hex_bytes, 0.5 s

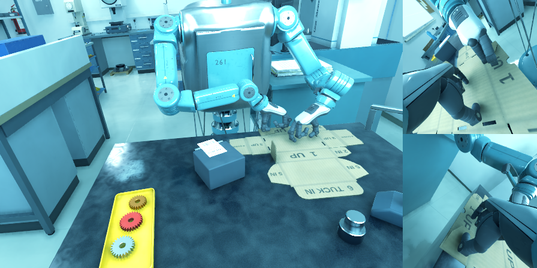R 259 471 841, 9 100 1, 100 -9 5, 25, tips 16 19 106, 16 75 108, 6 43 75. L 336 470 765, 0 100 -1, 94 1 35, 36, tips 14 -12 113, 15 -83 114, 6 -43 75. Base. Camera 477, -4 48 88, 100 8 0

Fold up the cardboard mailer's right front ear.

81263F69F8747E77FDBC08008008008008008008008008008008008008008008008DB800800800800800800800800800800800800
